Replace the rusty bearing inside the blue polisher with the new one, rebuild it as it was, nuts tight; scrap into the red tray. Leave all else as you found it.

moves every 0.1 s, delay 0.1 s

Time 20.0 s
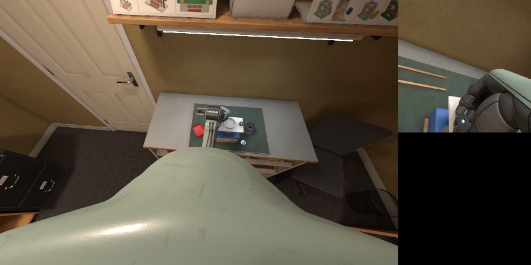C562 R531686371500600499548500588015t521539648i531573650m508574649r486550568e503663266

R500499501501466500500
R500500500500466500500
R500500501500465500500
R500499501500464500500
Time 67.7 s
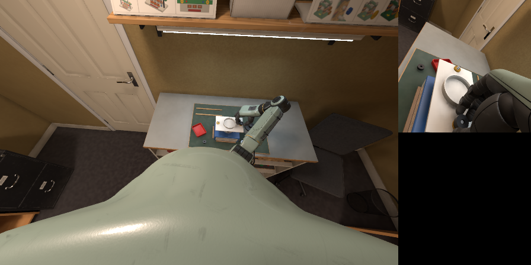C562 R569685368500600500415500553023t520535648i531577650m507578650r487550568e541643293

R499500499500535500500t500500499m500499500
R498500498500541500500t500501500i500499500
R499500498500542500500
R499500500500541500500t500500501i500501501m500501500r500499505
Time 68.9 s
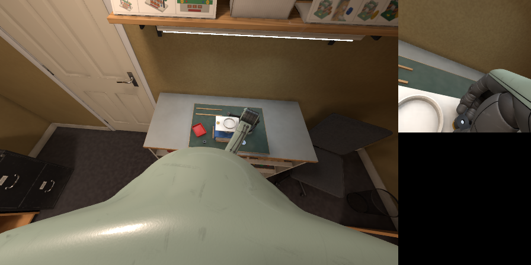C562 R568685368499600500564500577025t519534649i531578650m508578650r487549579e513660272

R500500500499535499500
R499501500500535500500
R499501501500536500500
R500501501499538500500
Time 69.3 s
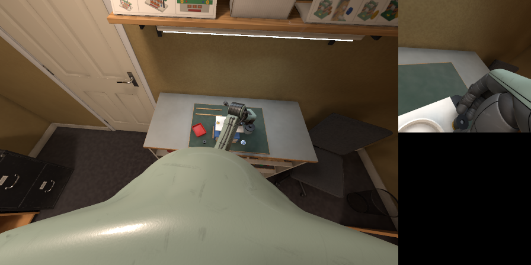C562 R568685368500600501594500533025t519533649i531578650m508578650r487549579e511659278

R500500501498540500500t500502500i500499500m500499500
R499500501498539500500t500505500i500496500m500495500
R499500501499533500500t500505500
R500500500499506500500t501500500i500496500m500495500
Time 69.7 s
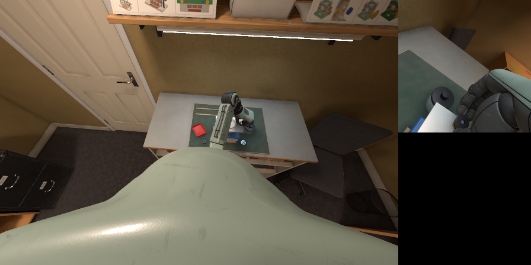C562 R568685368501600501597500477020t518536649i531575650m508575650r487549579e513653291

R500500500499477500500t502505499i500499500m500498499
R500500499499464501500t503515495i499495498m499494497r500500497
R500500499500461500500t502525492i498491497m499491496r500500496
R500500500500462500500t501525491i498489496m499490495
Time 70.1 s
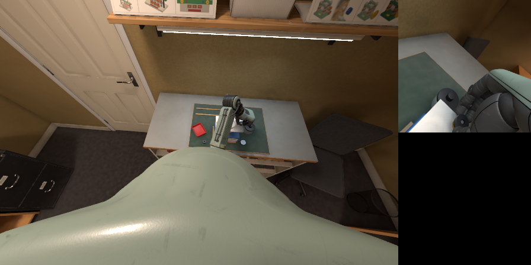C562 R568686368500600500597500522017t521538648i531575650m508573649r487549577e512658281

R500499500500463500500t500524492i498488496m500490496r500500497
R501499500501464500500r500500497
R501499500501465500500r500500497
R501499500501466500500r500501497
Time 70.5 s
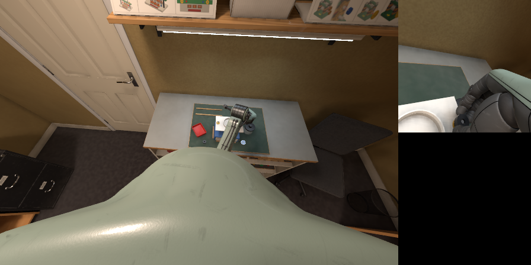C562 R568686368500600500571500570016t521539648i530574650m508573649r487549573e512660273

R501499500500466500500t499523492r500501497
R501499500500465500500
R501499501500465501500r500501497
R501499500500465501500
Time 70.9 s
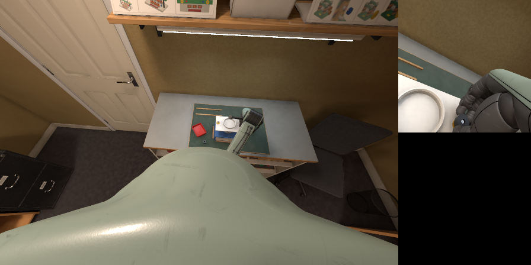C562 R569685367501600500526500597016t521539648i530574650m508573649r487550570e518659273

R501499500500464501500
R500499501500463501500t499523492r499501499
R500499501500462501500
R500499501499459501500
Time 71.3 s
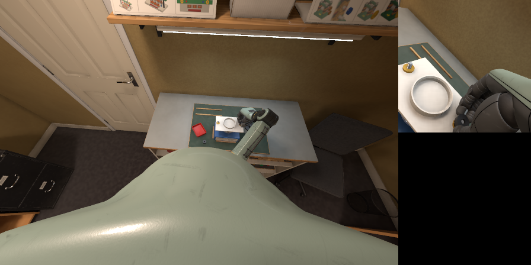C562 R569685367501600501471500596016t520539648i530574650m508573649r486551568e528655279

R500499501499457500500
R500499501499458500500t499512497i499494499m500495498
R500499501499460501500t500501500i500500501m500500501
R500499501499479501500t500499500i500501500m500501500
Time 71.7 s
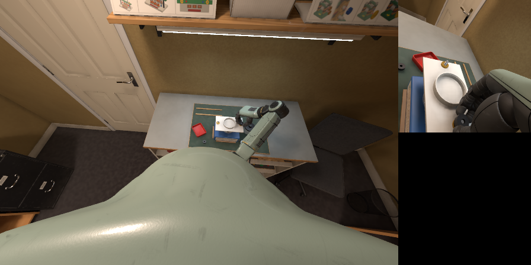C562 R569685368501600501420500560017t521538649i531575650m508574650r486551568e539645291

R500499500499510501500
R499500499499532500500t499500499i500501499m500501499
R498500498500541500500t499500500m500502500
R498500499500543500500t500499500i500502500m500502500
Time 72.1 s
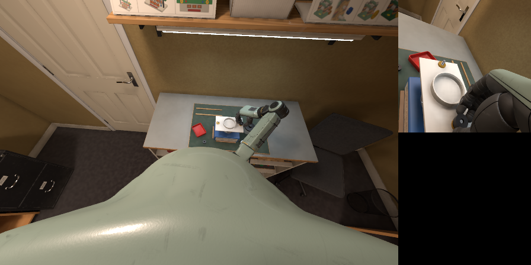C562 R569685368500600500446500584021t519535648i531577650m508575649r486551568e533651284

R499501499500541501500t501499500i500501500m500502500
R499501500500539500500
R499501500500538500500i500499500m500501500r500499501
R499501500500537500500i499500500m500501500r501498506
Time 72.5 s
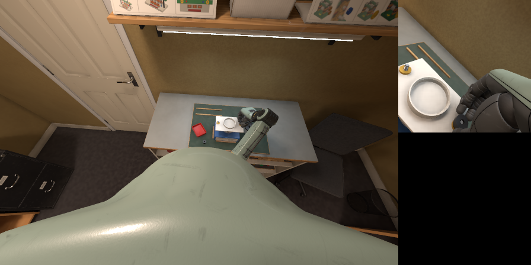C562 R569685367500600500503500600024t520534649i531578650m508577650r486551568e522658275

R499501500500536500500i499500500
R498500500499535500500i500501500
R499500500499535499500i501500500r500500502
R499501500499535499500t499500500i501500500r500499504
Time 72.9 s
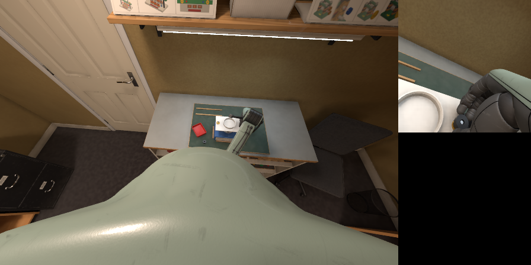C562 R569685367500600500554500584025t520534648i530578650m508578650r487549574e514660272

R499501501500535500500r500499504
R500501501500535500500r500499504
R500501500499535500500
R499501501499537500500i500501500
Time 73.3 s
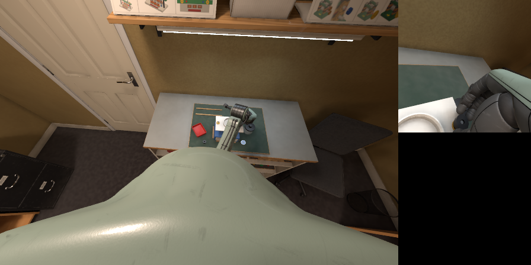C562 R569685368499600501589500545025t519534649i531578650m508578650r487548579e512659276

R499501501499539500500r500500501
R500500501499540500500t500502500i500499500m500499500
R500500501498539500500t500505500i500496500m500496500
R499500500498534500500
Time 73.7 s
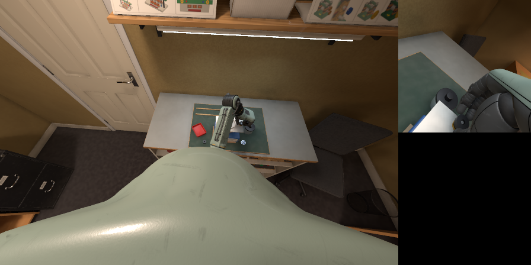C562 R569685368500600501599500488022t519535649i531577650m508577650r487548580e513654289

R500499500499521500500t501499500i500496500m500496500
Rt501501500i499500500m500499500
Rt502512497i499496499m500496498r500500498
Rt502522493i499492497m500492496r500500496
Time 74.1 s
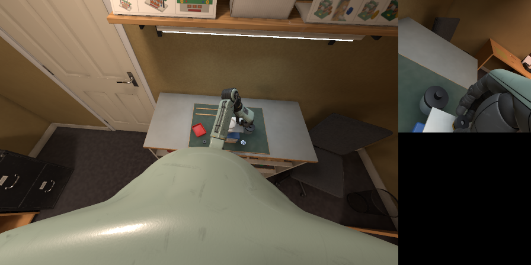C562 R568685368500600501595500469020t519536649i530574650m508575650r487548579e513652294

R499500500499496500500t503527491i499489496m500489495
R500500500500483500500r500500496
R500500499500469500500t501517495i499493498m499492497r500500497
R500499499500462500500t501518494m499491496r500500497
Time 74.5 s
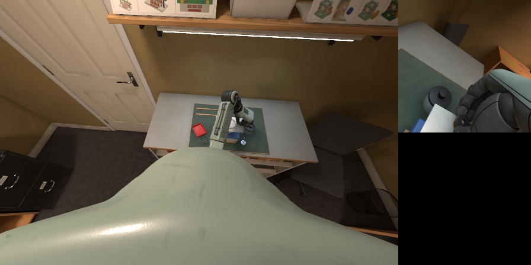C562 R568685368500600500600500494017t520538648i531573649m508575650r487548574e512655288

R500500499500461500500t501521493i498491497m499489496r500501497
R500500499501462500500t502524492i498490497m500488495r500501497
R501500499501463500500r500501497
R501500499501464500500r500501497
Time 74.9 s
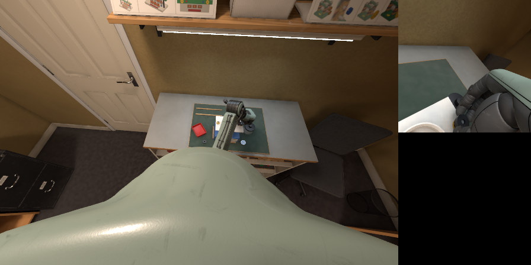C562 R568685368500600500587500550017t520538648i531573649m509575649r487549570e512659276

R501500499501465500500t501524492
R501500500500466500500
R501500500500465500500r499502499
R501500500500465501500
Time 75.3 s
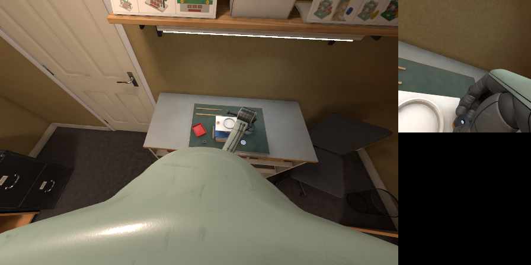C562 R568685367501600500549500587017t520538648i531573649m509575650r486551568e515660272

R501500500500465501500
R501500500501465500500
R501500500500464501500
R501500500500462501500
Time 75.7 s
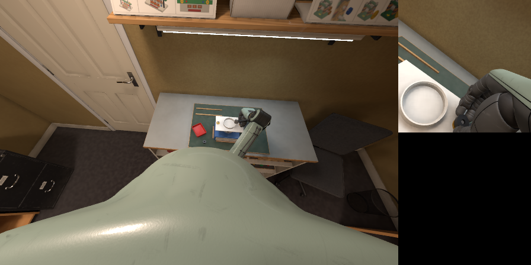C562 R569685368501600500498500600017t519538648i531573649m509575650r486552567e522657275

R501500501500461501500
R501500501500459501500
R501500501499457500500t501523492m499489495
R501500501499458500500t500511497i499495499m499494498
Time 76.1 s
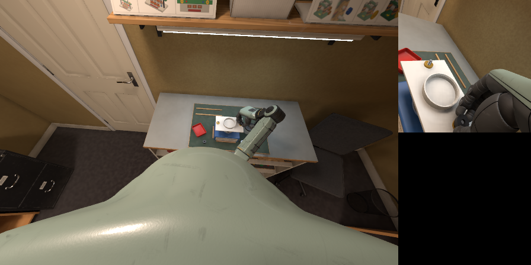C562 R569685368501600500440500580017t519538648i531573649m509575649r486552567e534650285

R500499501499461501500t500499500i499500500m500499500
R500499501500481501500i500501500m500501500
R500500500500513501500
R500500499499534500500t499500500i500501500m500502500
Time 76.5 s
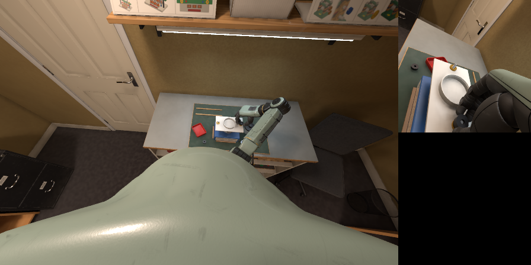C562 R569685367500600500424500565021t520536649i531575650m508576650r486552567e538646289

R499500499500541500500t499499500i500501500m500502500
R499500499500542500500i500502500m500502500
R499500500500541500500
R499500501500540500500i500501499
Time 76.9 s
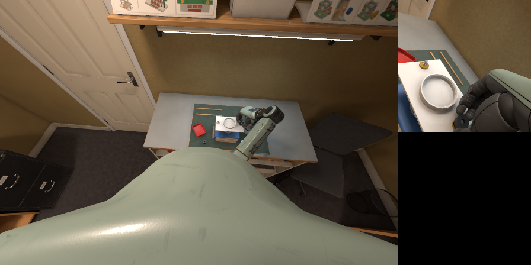C562 R569685368500600500476500597024t519535649i531577650m508578650r486552567e527655279

R499501500501538500500t500499500r500499501
R499501499500535499500i500499500
R499500500500534499500i500500501r500499502
R499500501500535500500r501498506
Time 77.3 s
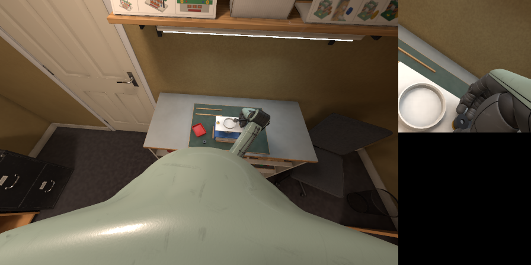C562 R569685368500600500531500595025t519534649i531577650m508578650r486551569e517659273

R500501501500535500500r501499506
R500501500499534500500i500501500r500499507
R499501500499534500500r500499505
R499501500499535499500
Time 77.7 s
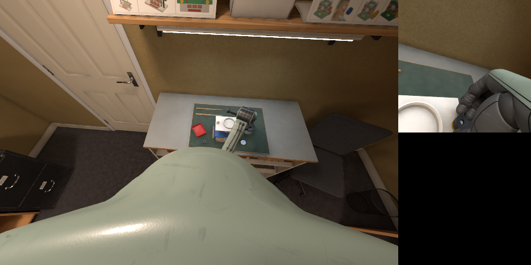C562 R569685367499600501575500566025t519534649i531578650m508578650r486549577e512660273

R499501501499536499500r500500502
R499500501499537500500
R499501501499539500500r500500501
R500501501499540500500t500503500i500497500m500498500r500500501
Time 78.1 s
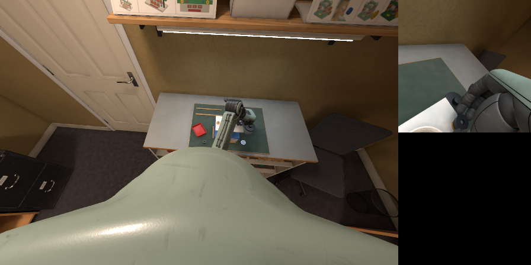C562 R569685368500600501599500515025t519534649i531578650m508578650r486549579e512657282

R500500501499539500500t500505500i500495500m500495500
R499500501499528501500t500505500i500495500
R499500500499499501500t501500500i500495500m500495500
R500500499499473500500t502507498i499497499m499497498r500500499
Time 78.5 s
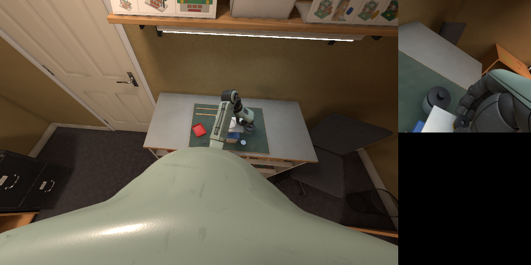C562 R568685367500600501598500482019t519536649i531574650m508575650r486549580e513654290

R500500499499462500500t502517495i498494498m499493497r500500497
R499500499500460500500t502526491i498490496m499490495r500500496
R500500500500461500500i498489496
R501499500500462500500t501524491i498487495m500489495r500500497
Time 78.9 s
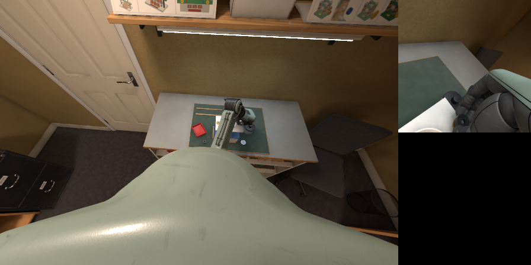C562 R568685368500600500592500539015t520539648i531573650m507574649r486549576e512659278

R501499499501464500500t501524492i498488496r500500497
R501499499501465500500r500500497
R501499500500465500500t500524492r500501497
R501499500500465500500
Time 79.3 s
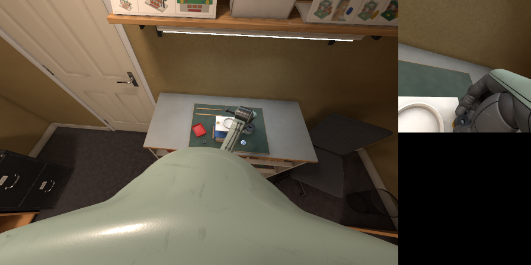C562 R568685367501600500558500581015t520539648i531573650m508574649r486549572e514660272

R501499500500465501500r500501497
R501499500500465501500
R501499500501465501500r500501497
R501499500500464500500
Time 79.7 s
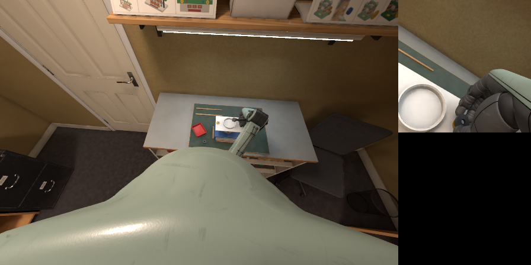C562 R568685367500600500509500600015t520539648i531573650m508574649r486550569e520658274

R501499501500462500500
R501499501500460501500
R501499501500459501500
R501499501499457501500t500521493i498490497m500490496r500501500
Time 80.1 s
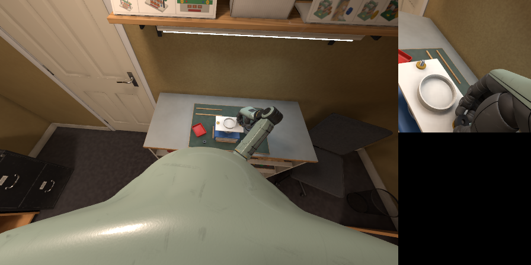C562 R569685368501600501452500588015t520539648i531573650m508574649r486551568e532652283

R501499501499458501500t500509498i499496499m500496499
R500499501500461501500t500499500i500501500m499500500r500499500
R500499501500474500500m500501500r500499500
Rt499500500
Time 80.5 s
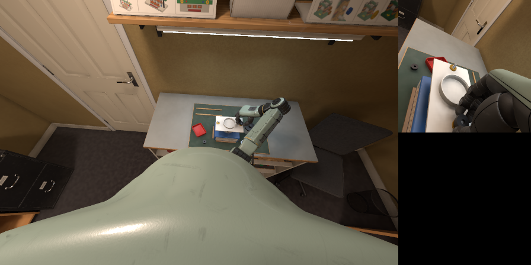C562 R569685368500600501414500551019t520537649i531575650m507575650r486551568e541643293

Rt499500500i500500499m500501500
Rt499499500i500502500m500503500
Rt499498500i500503500m500504500
R500500500500507501500t499498499
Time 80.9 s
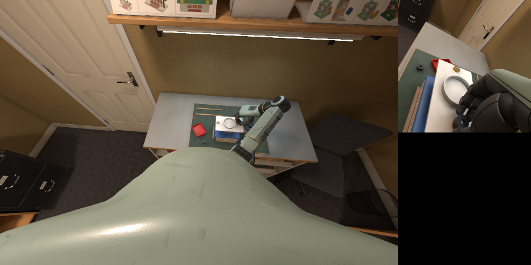C562 R569685368500600500413500550023t520535649i531576650m508578650r486551568e541642294

R500500500500522500500m500500499r500500501
R499500499500534500500t500499500m500499500r500499506
R498500498500541500500r500498507
R499500498500543500500r500498507
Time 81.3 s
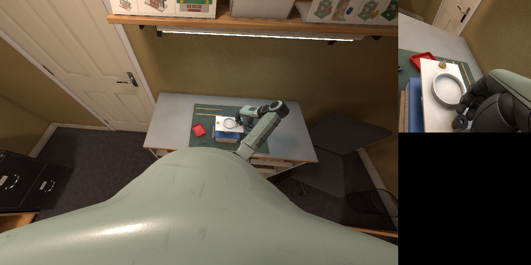C562 R569685368500600500445500583025t519533649i531578650m508578650r486549573e534650285

R499500500500541500500i499501500m501500500r500499506
R499500501500539500500
R500501500501538500500r500500503
R500500500501536499500
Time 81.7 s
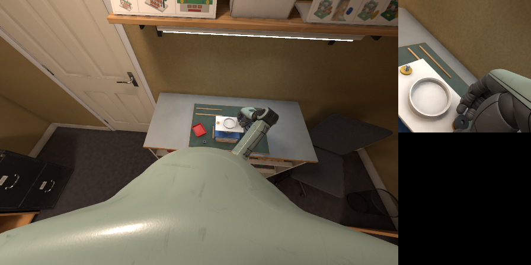C562 R569685367499600500502500600026t519533649i530579650m508578650r486548579e522658275

R499500500500535499500
R499500500500535499500
R499501500500535500500
R499501500499534500500
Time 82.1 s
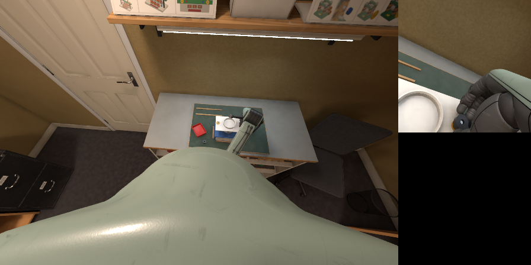C562 R569685367499600501553500585026t519533649i530579650m508578650r486548580e515660272

R500500501499534499500
R500500501499535499500
R499500501500535500500
R499500501500536500500
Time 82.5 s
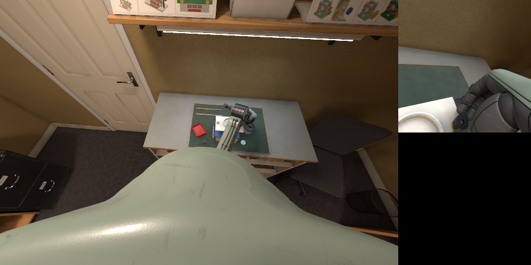C562 R569685368500600501589500546026t519533649i530579650m509578650r486548580e512659276

R499501500499539500500
R500500501499540500500t500502500i500499500m500499500
R500500501498539500500t500506500i500495500m500495500
R500500501498533500500
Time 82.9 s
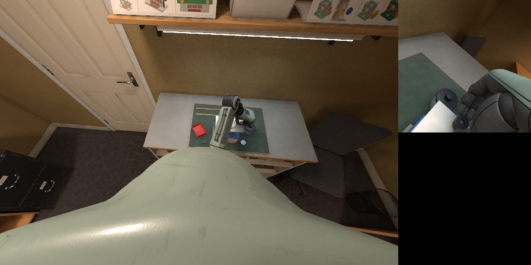C562 R569685368500600501599500488022t519535649i530577650m509576650r486548580e512654289

R500500501499506500500t501500500i500495500m500495500
R500500500499477500500t502506498i500498499m499498499
R499500499499463500500t503516495i499495498m499494497r500501497
R499500499500459500500t502525492i498490497m499491496r500500496
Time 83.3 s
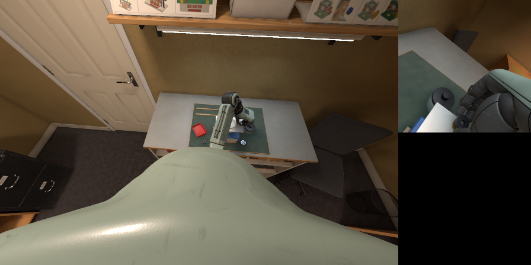C562 R568685368500600500600500507018t520537648i531575650m508574649r486548579e512656285

R500500500500460500500t502526491i498488496m500490495
R501499500500462500500t501524492i498487496r500500497
R501499500501464500500r500500497
R501499500501465500500t500524492m500490496r500500497
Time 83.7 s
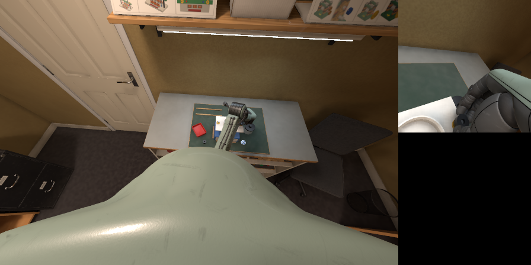C562 R568685368500600500579500561016t520539648i530574650m508573649r486549574e512660274

R500499500500465500500r500501497
R500499500500466500500r500501497
R501500500500466501500
R501500500500465501500r500501497
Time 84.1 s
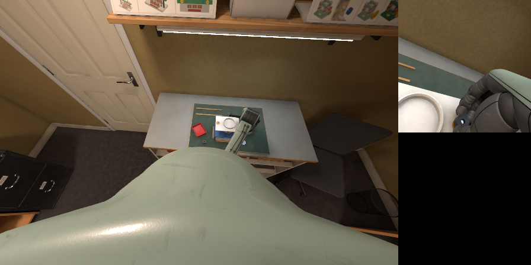C562 R568685367500600500538500593016t520539648i531574650m508573649r486549571e516660272

R500499500500465500500
R500499501500464500500
R501500501500463501500t500524492r500502499
R500500500500461501500
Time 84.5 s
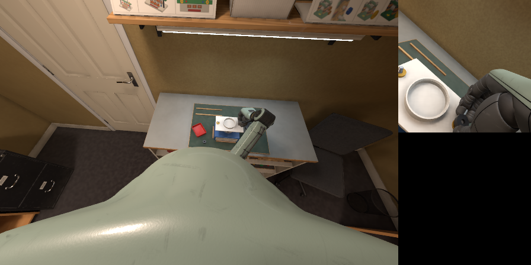C562 R569685368500600500483500599016t520539648i531574650m508573649r486551568e525656277

R500499501500459500500
R500500501499458500500t499523492i498489496
R500500501499459500500t499511497i499495498m500495498
R500499501499461500500t501500500i500501500m500501500
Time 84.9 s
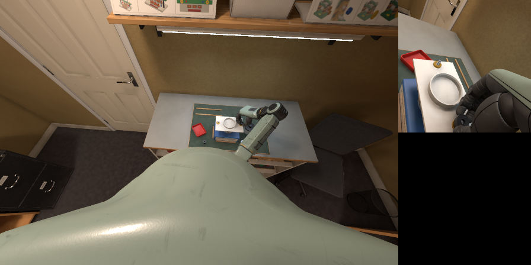C562 R569685368501600501429500570016t520538649i531575650m508573649r486552568e537647288

R500499500499481501500t500499500
R500500500499513501500m500501500
R499500499500534500500t499500500i499500500m500501500
R498500498500541500500t499499500i500501500m500502500
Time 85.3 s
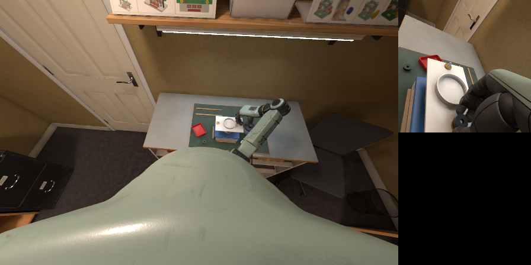C562 R569685368500600500434500575021t519536649i531576650m508575650r486552568e536648287

R498500499500543500500t500498500i500503500m500503500
R499501500500542500500t501498499
R499501500500540500500t501499500i500501500
R499501500500538499500r500498504
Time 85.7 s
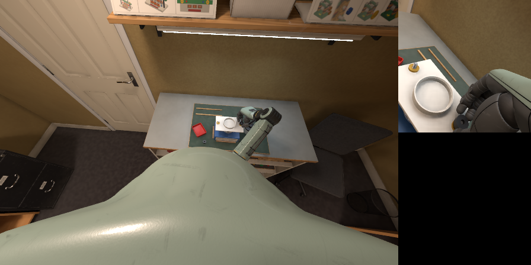C562 R569685367499600500491500600025t520534649i531579650m508578650r486552568e524657276

R500501499500536499500r500497508
R500500499500535499500r500497508
R499500500500535499500m500501500r500499506
R499501501500535500500r500500504
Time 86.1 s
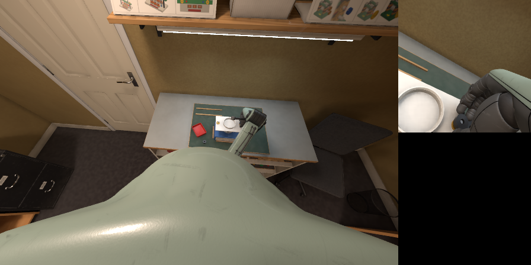C562 R569685368500600500544500590025t520534649i531579650m508578650r486549576e516660272

R499501501500534500500t499500500r500500503
R500501500499534499500
R500501500499535499500
R499500501499536500500
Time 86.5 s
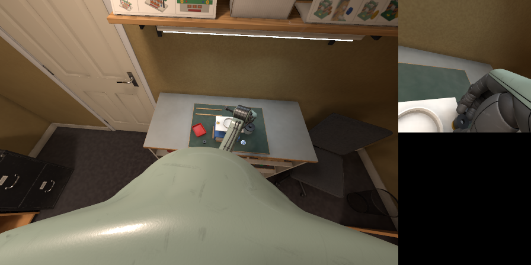C562 R569685368500600501583500556026t519534649i531579650m508579650r486549579e512660275

R499500501499537500500
R500500501499539500500
R500500500499540500500t500503500i500497500m500498500
R500500500499539500500t500506500i500495500m500496500
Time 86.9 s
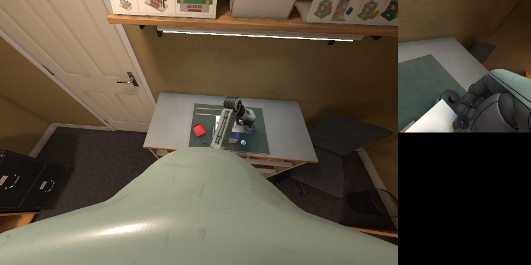C562 R569685368500600501600500500024t519534649i531578650m508578650r486549579e512656286

R500500500499533500500t500506500i500495500m500496500
R500499500498518500500t501500500i500495500m500495500
R500500500498506500500t502505499i500498500m500499500
Rt503515496i499495498m500495498r500500498
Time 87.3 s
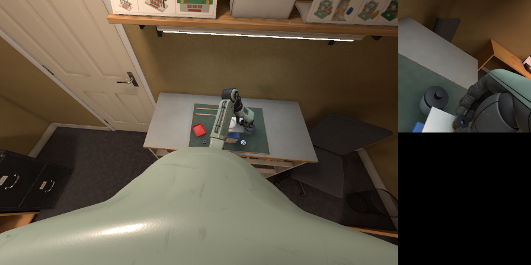C562 R569685368500600500595500469020t518535649i531574651m508575650r486549579e513652294

R499500500t503525492i498491496m499491495r500500496
Rt504528490i498489496m499489495
R500500500500499500500i498488496r500500497
R501499499500488500500t503526491i498487496m500488495r500500497
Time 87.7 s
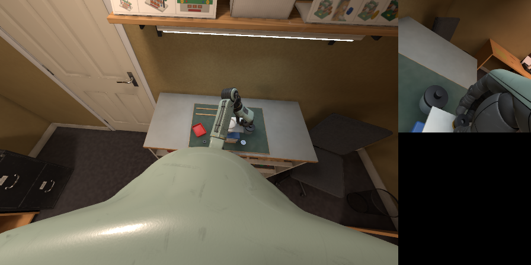C562 R568685368500600500595500470017t519538649i531574650m508575649r487549575e513652294

R501499499500474500500r500500497
R501499499501464500500r500501497
R500500499501460500500r500501497
R500499499500460500500
